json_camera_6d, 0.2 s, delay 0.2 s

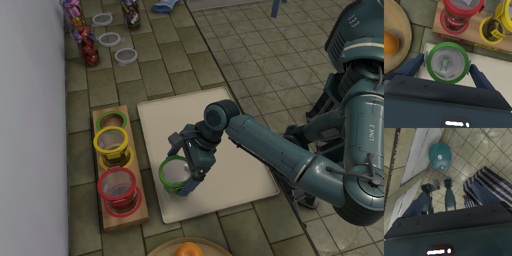R 323 -448 1123, 0 64 77, 48 -68 56, 110. L -35 111 774, -48 66 58, -27 -73 62, 110. Base. Camera 772, 0 -64 -77
{"right": {"position": [0.323, -0.448, 1.123], "rotation": [-0.878, -0.367, 0.307, 0.478, -0.675, 0.562], "gripper": 0.110}, "left": {"position": [-0.035, 0.111, 0.774], "rotation": [-0.836, -0.136, -0.532, -0.275, -0.735, 0.620], "gripper": 0.110}, "base": [0.000, 0.000, 0.000]}

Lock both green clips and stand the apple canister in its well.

{"right": {"position": [0.322, -0.447, 1.123], "rotation": [-0.878, -0.366, 0.307, 0.478, -0.676, 0.561], "gripper": 0.110}, "left": {"position": [-0.035, 0.116, 0.780], "rotation": [-0.838, -0.133, -0.530, -0.276, -0.734, 0.621], "gripper": 0.110}, "base": [0.000, 0.000, 0.000]}
